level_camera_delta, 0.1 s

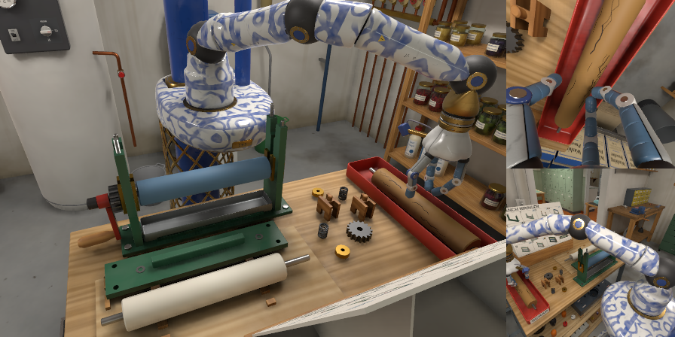R 406 438 607, 0 100 -2, 95 1 32, 35, tips 0 -56 146, 9 5 147, -8 5 147. Base. Camera 519, 1 54 84, 100 -2 0

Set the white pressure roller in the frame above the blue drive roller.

R456490475501518500501t500499500i499500499m499500500 B500500500
